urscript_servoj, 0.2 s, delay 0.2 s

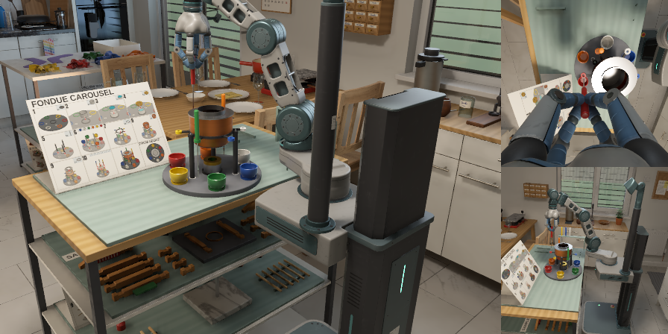R joints 15 -41 17 46 -2 114 -107, 545 113 376, 5 1 -100, -71 70 -3, 7, tips 0 -13 157, 13 0 157, 0 13 157, -13 0 157. Torso joints 589. Base. Camera -762 990 673, 70 -60 -39, -65 -76 1
servoj([0.2674, -0.7212, 0.2949, 0.8056, -0.0370, 1.9980, -1.8734])
rq_move(244)
set_thumb([0.000, -0.013, 0.157])
set_index([0.013, 0.000, 0.157])
set_middle([0.000, 0.013, 0.157])
set_ring([-0.013, 0.000, 0.157])
set_torso([0.589])
set_base([0.000, 0.000, 0.0000])

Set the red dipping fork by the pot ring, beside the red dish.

servoj([0.2937, -0.7563, 0.2824, 0.8678, -0.0430, 1.9485, -1.8585])
rq_move(255)
set_thumb([0.000, 0.004, 0.148])
set_index([-0.013, 0.000, 0.139])
set_middle([0.000, -0.014, 0.138])
set_ring([0.013, 0.000, 0.139])
set_base([0.000, 0.000, -0.0002])
